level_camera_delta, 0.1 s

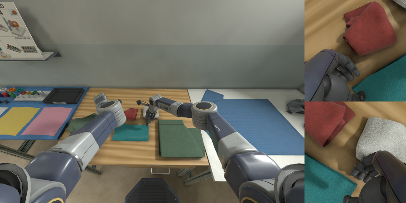R -40 726 420, -20 81 -56, -6 56 83, 40, tips 15 19 125, 21 74 125, 4 74 125, -12 75 122, -28 77 109. L -259 728 429, 17 81 -57, -10 -56 -82, 29, tips 14 -25 124, 21 -69 125, 4 -69 125, -13 -70 122, -28 -72 109. Base. Head 0 49. Camera 887, 0 75 66, 100 0 0

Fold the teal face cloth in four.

R504493506500500500501t500500500i500500500m500500500r500500500l500500500 L488498506500500500501t500500500i500500500m500500500r500500500l500500500 B500500500 E500500
